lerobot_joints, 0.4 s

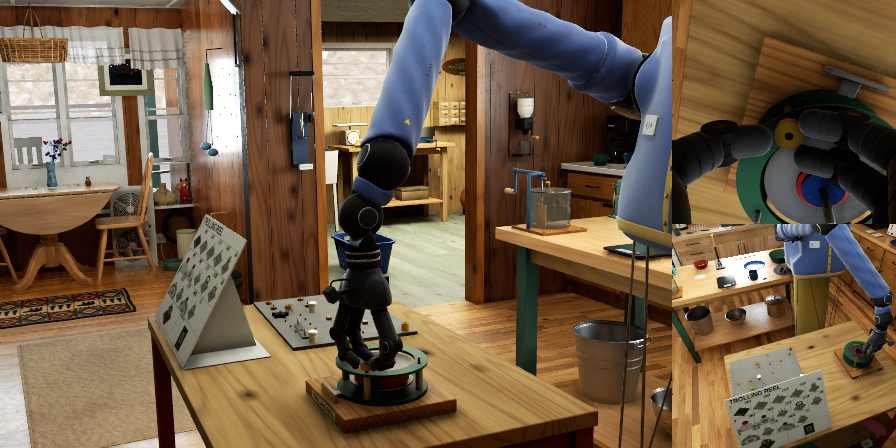R joints 113 -12 -146 84 -27 29 -106, 795 171 936, -3 5 -100, 46 -89 -5, 17, tips 0 -20 159, 15 20 161, -15 19 160. Torso joints 799. Base. Camera 1013 1394 1396, -13 -98 -17, -99 14 -3
{"j1.pos": 113.3, "j2.pos": -11.8, "j3.pos": -146.0, "j4.pos": 83.7, "j5.pos": -27.3, "j6.pos": 28.9, "j7.pos": -106.4, "grip.pos": 11, "thumb_x.pos": 0.0, "thumb_y.pos": -20.3, "thumb_z.pos": 158.5, "index_x.pos": 15.2, "index_y.pos": 19.8, "index_z.pos": 160.6, "middle_x.pos": -15.2, "middle_y.pos": 18.6, "middle_z.pos": 160.2, "t1.pos": 798.7, "forward.pos": 0.0, "left.pos": 0.0, "turn_left.pos": 0.0}

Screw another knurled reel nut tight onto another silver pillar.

{"j1.pos": 112.9, "j2.pos": -12.4, "j3.pos": -145.8, "j4.pos": 82.5, "j5.pos": -29.3, "j6.pos": 30.7, "j7.pos": -146.8, "grip.pos": 8, "thumb_x.pos": 0.0, "thumb_y.pos": -18.9, "thumb_z.pos": 158.5, "index_x.pos": 15.2, "index_y.pos": 17.7, "index_z.pos": 159.5, "middle_x.pos": -15.2, "middle_y.pos": 15.8, "middle_z.pos": 160.4, "t1.pos": 798.6, "forward.pos": 0.0, "left.pos": 0.0, "turn_left.pos": 0.0}
